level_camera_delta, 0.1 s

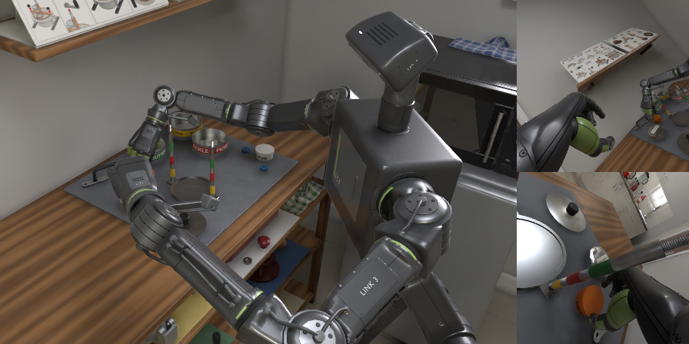R -304 871 1288, -27 96 5, -22 0 -98, 36, tips 15 11 125, 15 81 126, 6 44 74, -10 40 66, -21 39 60. L -211 591 814, -30 71 64, 31 71 -64, 23, tips 15 -20 125, 15 -74 125, 6 -43 74, -9 -40 66, -21 -39 60. Base. Camera 933, 3 56 83, 100 -5 0

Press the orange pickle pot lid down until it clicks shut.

R500501500500500502489t500509500i500495500m500500499r500500500l500500500 L500500500t500500500i500500500m500500499l500500500 B500500500
